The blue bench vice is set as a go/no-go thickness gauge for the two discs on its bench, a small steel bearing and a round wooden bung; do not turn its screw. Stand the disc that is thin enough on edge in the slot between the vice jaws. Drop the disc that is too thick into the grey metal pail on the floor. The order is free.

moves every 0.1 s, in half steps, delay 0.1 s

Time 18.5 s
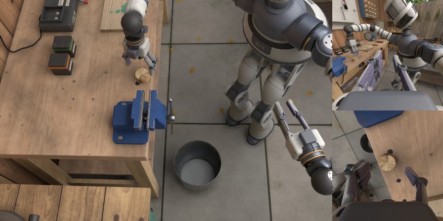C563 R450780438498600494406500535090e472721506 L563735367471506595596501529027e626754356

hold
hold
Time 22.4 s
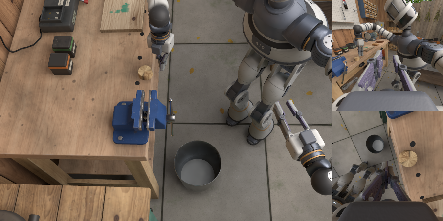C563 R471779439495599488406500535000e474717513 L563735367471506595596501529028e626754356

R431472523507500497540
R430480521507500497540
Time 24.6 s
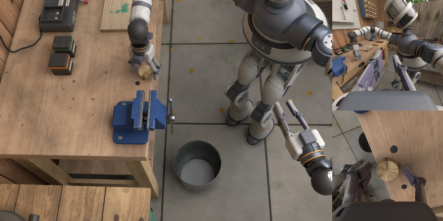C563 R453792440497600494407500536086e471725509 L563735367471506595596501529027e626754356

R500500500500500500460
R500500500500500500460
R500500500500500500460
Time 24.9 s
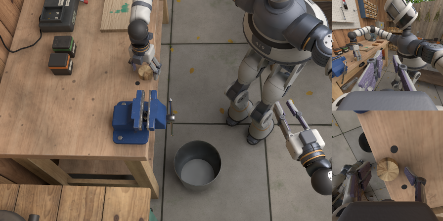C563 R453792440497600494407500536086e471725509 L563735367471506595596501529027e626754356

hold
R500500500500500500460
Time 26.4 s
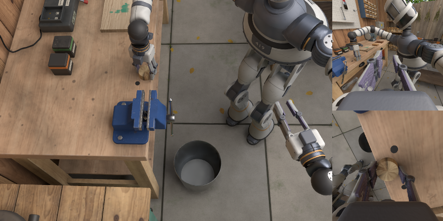C563 R453792441497600494407500536054e471725509 L563735367471506595596501529027e626754356

R517438509498498500500
R525438510498498500500e511480522
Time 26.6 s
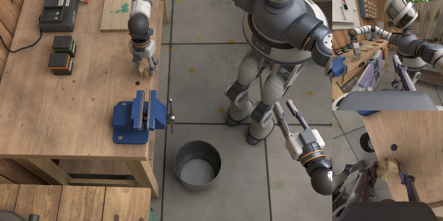C563 R455786442497600492407500536054e471723511 L563735367471506595596501529027e626754356

R539454507496500501500e509484520
R559474502e509486520
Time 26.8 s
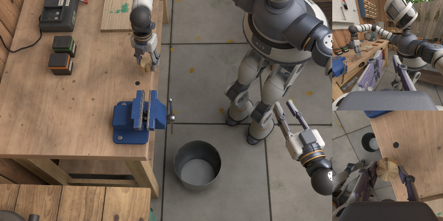C563 R458779443497600491406500535054e473721513 L563735367471506595596501529027e626754356

R573494498498500500500
R580510495496498499500
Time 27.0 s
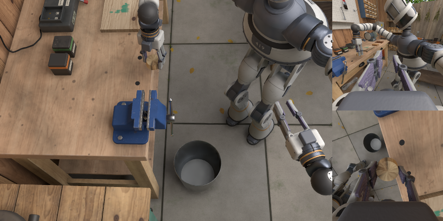C563 R465777443496599489406500535054e474719516 L563735367471506595596501529028e626755356

R573524490496498499500
R563532486496498499500
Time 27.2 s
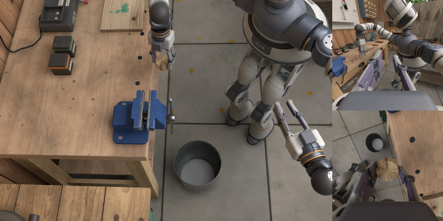C563 R473779442495599488406499535054e474718516 L563735367471506595596501529028e626755356

R554544483496500499500
R548554478496500499500e492510472
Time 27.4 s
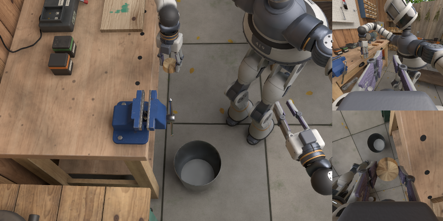C563 R480783440495599487406499534054e475717515 L563735367471506595596501529028e626755356

R543566473496498499500
R536574467494498501500
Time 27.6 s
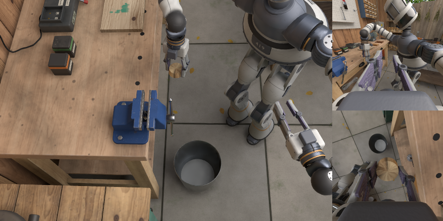C563 R485789438494599486406500534054e474717512 L563735367471506595596501529028e626755356

R528582464
R525590462494498501500e490532440
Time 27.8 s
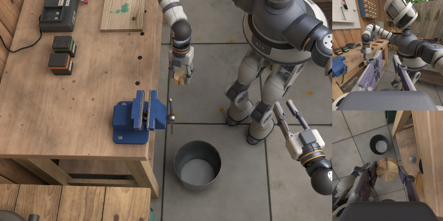C563 R488797434494599484406499534054e474719506 L563735367471506595596501529028e626755356

R521590461e489540441 Le498502500
R518588464494500501500e493542442
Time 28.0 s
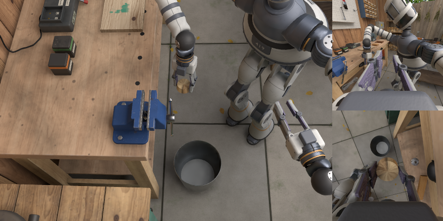C563 R491808430494598483406500533054e473722499 L563735367471506595596501529027e626755356

R516582464492500501500e499540445
R516586464494498501500e499548445
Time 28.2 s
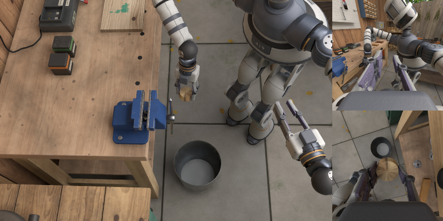C563 R492817426493598481406500534054e472726492 L563735367471506595596501529027e626755356

R514582462494498501500e503552446
R516588464494498501500e505558446
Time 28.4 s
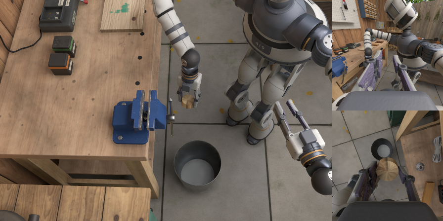C563 R494826422493598480406500533054e472731486 L563735367471506595596501529027e626755356

R516582464493500503500e511558449
R516584466493500503500e512566453
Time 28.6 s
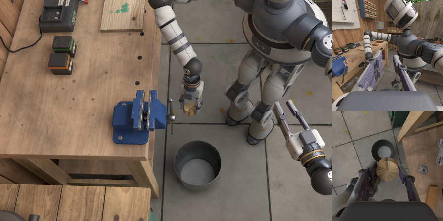C563 R496835418493597478405500533054e473737480 L563735367471506595596501529027e626755356

R514582464
R516588464494498501500
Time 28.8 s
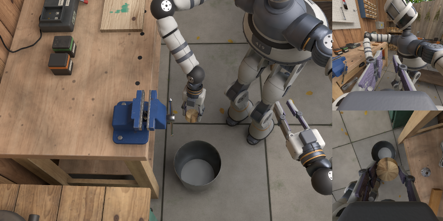C563 R497844415492597476405500533054e475744475 L563735367471506595596501529027e626755356

R516590462
R518592463494498501500
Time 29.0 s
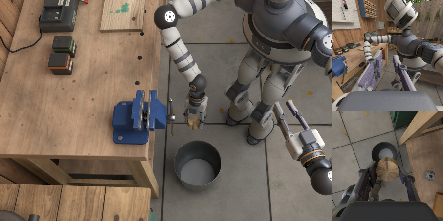C563 R499853410492596475405500532054e477751470 L563735367471506595596501529027e626755356

R518596463493498503500
R516598464493500503500e540590476
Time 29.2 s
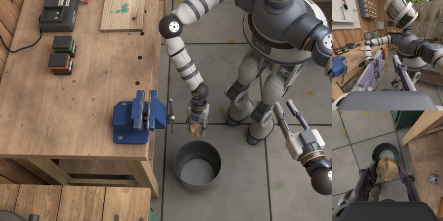C563 R501863406491596473405500532054e480759465 L563735367471506595596501529027e626755356

R513594468493500503500
R511588473493498503500
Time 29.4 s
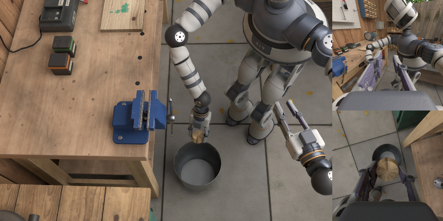C563 R503874403491596472405500532054e485769462 L563735367471506595596501529027e626755356

R509582481494498501500
R506576489
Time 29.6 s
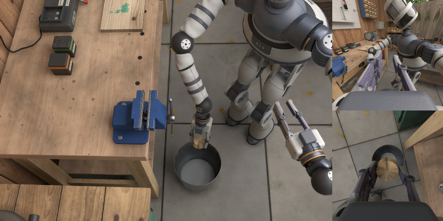C563 R504883400490595470405500531054e490777460 L563735367471506595596501529027e626755356

R503576494496500501500
R503580496
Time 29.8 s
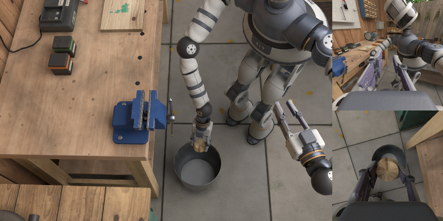C563 R505891399491595469405501531054e495784459 L563735367471506595596501529027e626755356

R500572498498498502500
R500558498
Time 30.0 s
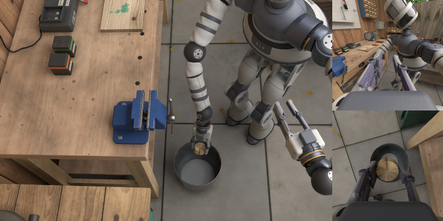C563 R505900399491594468405501531054e502792460 L563735367471506595596501529027e626755356

R500534500498500502500
hold
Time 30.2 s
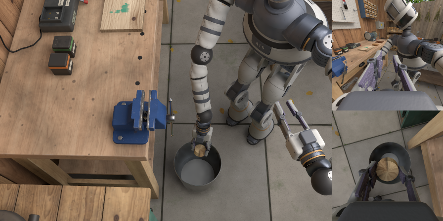C563 R505905399491594468405501531054e509798460 L563735367471506595596501529027e626755356

R498502500
hold
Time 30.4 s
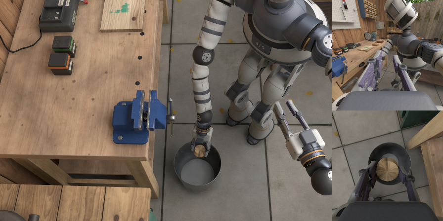C563 R505906398490594467405500531054e511800461 L563735367471506595596501529027e626755356

hold
R500502500
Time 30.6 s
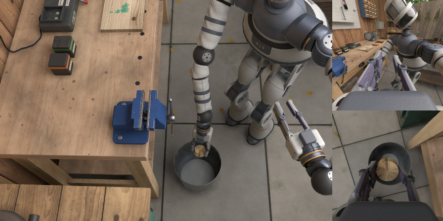C563 R505906399490594467405500531054e511800461 L563735367471506595596501529027e626755356

R504510503e496506497 L498510498
R507524505e488510490 L496522497502500498500e505508497
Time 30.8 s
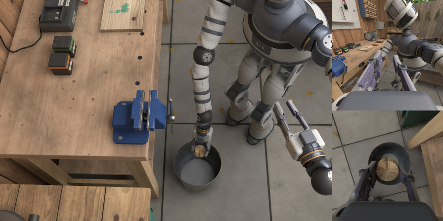C563 R505906399490594467405500531054e511800461 L563735367471506595596501529027e626755356

R507536505500500498500e481518481 L496534497e509516493
R502540500e478522474 L500538498e509530493
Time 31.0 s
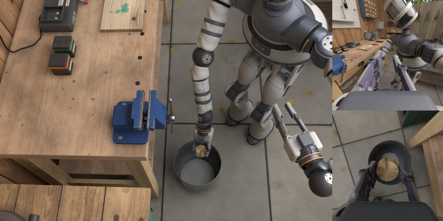C563 R506910400490594468405501531054e510801460 L563739366471506596596499529027e626756356

R500548502502500498500e482530475 L500546500500500500500e509538493
R498554500502500500500e491540480 L500552500e509542495
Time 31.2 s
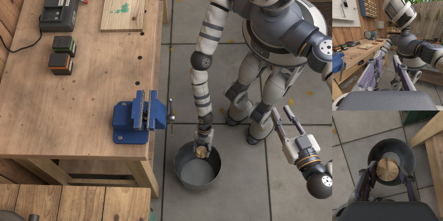C563 R507915400491594468405502531054e508804458 L563744366471506595596499529027e627759355

R497544495e487536484 L502544500e507540495
R499540496e484534485 L502540500e505540497
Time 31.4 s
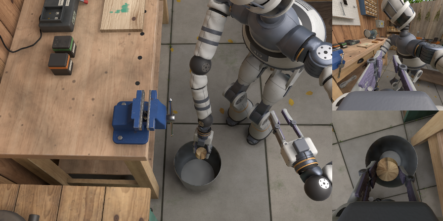C563 R506921400491595469405501531054e507809455 L563750366471506596596499529027e628764354

R496538497e482534489 L502538500e505540497
R496538497e483534491 L500538500e503540496
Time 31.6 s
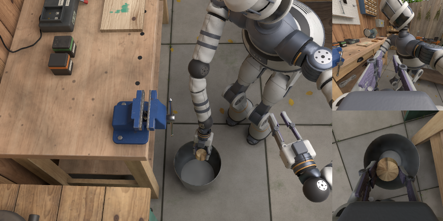C563 R506925400491595469405501531054e506813454 L563754366471506595596499529027e629768354

R496538497e485536493 L500540500e503540496
R496540497e488538496 L502540502e504540499
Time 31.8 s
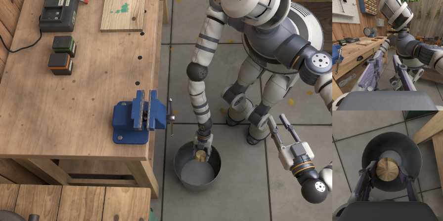C563 R506930400491594468405501531054e504817453 L563759366471506595596499529027e629772353

R496538497498500502500e492540497 L502538502e504538499
R500538500e492538497 L500538500e502536498
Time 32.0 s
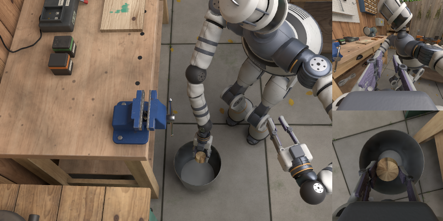C563 R506934400491594468405501531054e503821452 L563763366471506595596499529027e630777353

R498538498e492538497 L500538500e502534498
R498538498e492538497 L500538500e502536498
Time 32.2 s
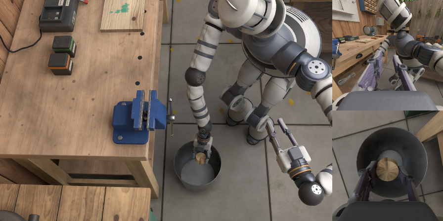C563 R506938400490594468405501531054e502825452 L563767366471506595596499529028e630781353

R498538498e492538499 L500538500500500502500e502536498
R498538498e492540499 L500540500e502536498
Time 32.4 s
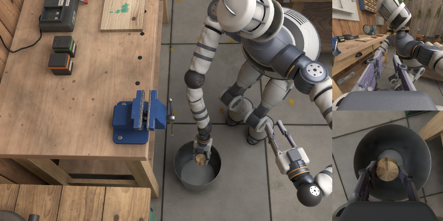C563 R506942399490594468405501531054e501829452 L563772366471506595596499529028e630785353

R498538500e492540499 L502538500e502536498
R498540500e492540499 L502538500e502536498
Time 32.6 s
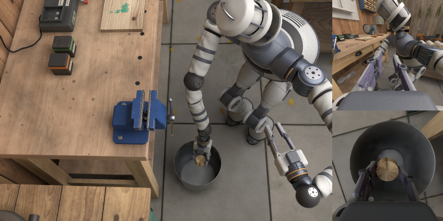C563 R505946399490594468405501531054e500833451 L563776366471506595596500529027e631789353

R498538498e492540497 L500540500498500500500e502534498
R498534498498500502500e488536496 L500536500e502532498
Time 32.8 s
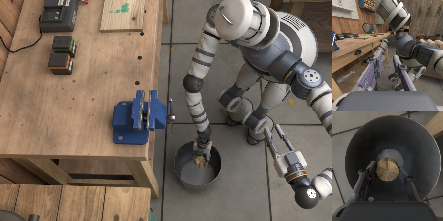C563 R505951399490594468405501531054e499838451 L563780366471506595596500529027e631793353

R498526498e480530497 L502526500e500532498
R498516498e484520497 L502516500
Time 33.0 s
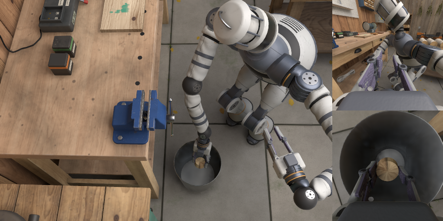C563 R505954399490594467405500531054e498842451 L563784366471506595596500529027e631796352

R498504498e494506499
L500500502
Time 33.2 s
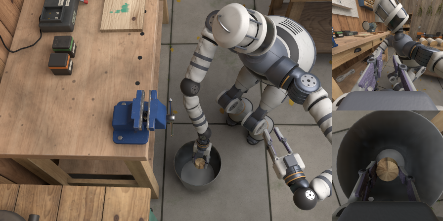C563 R505955399490594467405500531054e496844450 L563785366471506595596500529027e631799352

hold
hold
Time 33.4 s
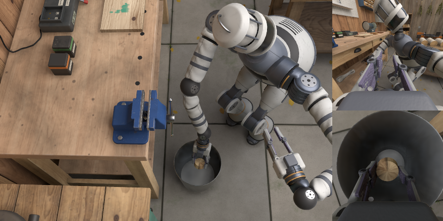C563 R505955398490594467405500531054e496844450 L563785367471507595596500529027e631799352

hold
R500502500500500500526
hold
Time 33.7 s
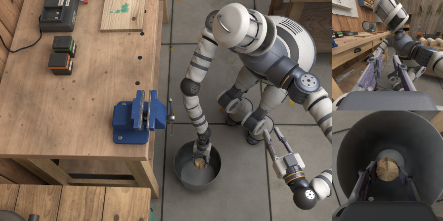C563 R505955398490594467405500531054e496844451 L563785367471506595596500529027e631799352

hold
hold
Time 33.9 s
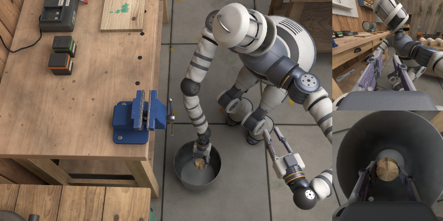C563 R505955398490594467405500531057e496844451 L563785367471506595596500529027e631799352

hold
hold
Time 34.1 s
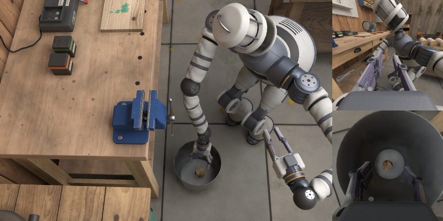C563 R505955398490594467405500531080e496844451 L563785367471506595596500529027e631799352

R501490504
R503460517
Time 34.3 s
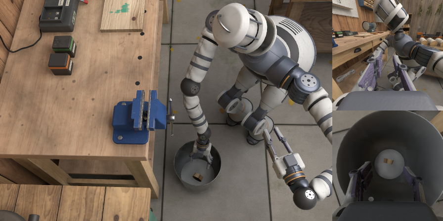C563 R505955398490594467405500531080e496844451 L563785367471506595596500529027e631799352

R508432526
R510420526
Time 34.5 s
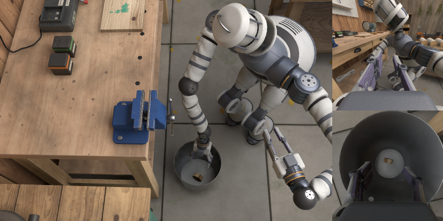C563 R505952400489594467405500531080e492841451 L563785367471506595596500529027e631799352

R510424526
R508434524
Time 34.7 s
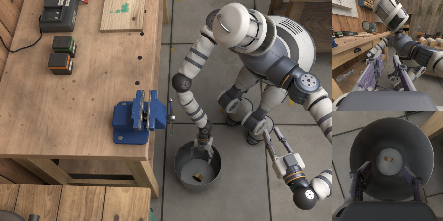C563 R506943403489594466405500531080e486834451 L563785367471506595596500529027e631799352

R507446519
R504464513
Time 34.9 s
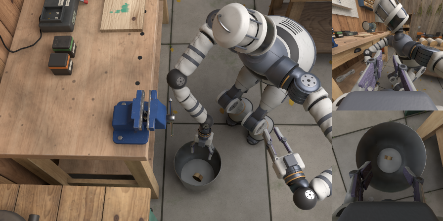C563 R507935406489594466405500531080e481828452 L563785367471506595596500529027e631799352

R501480506
R502494502
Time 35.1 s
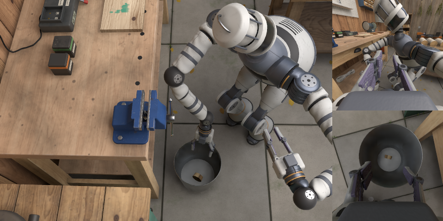C563 R507931407489594466405500531080e479825453 L563785367471506595596500529027e631799352

R500498502
hold
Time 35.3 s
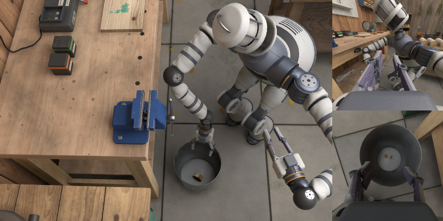C563 R507930407490594467405500531080e479824453 L563785367471506595596500529027e631799352

R500500500
hold
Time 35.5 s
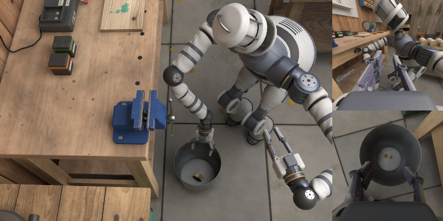C563 R507929408490594467405500531080e479824453 L563785367471506595596500529027e631799352

hold
hold
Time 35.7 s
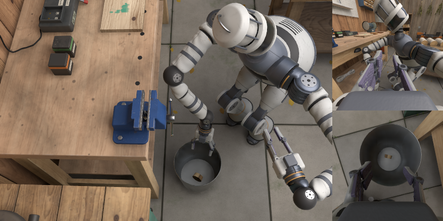C563 R507930408490594467405500531080e479824453 L563785367471506595596500529027e631799352

hold
hold
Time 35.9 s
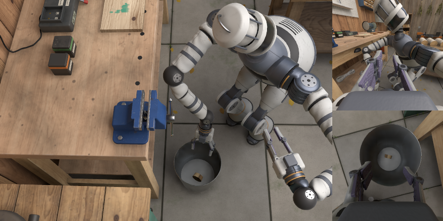C563 R507930408490594467405500531080e479824453 L563785367471506595596500529027e631799352

hold
hold
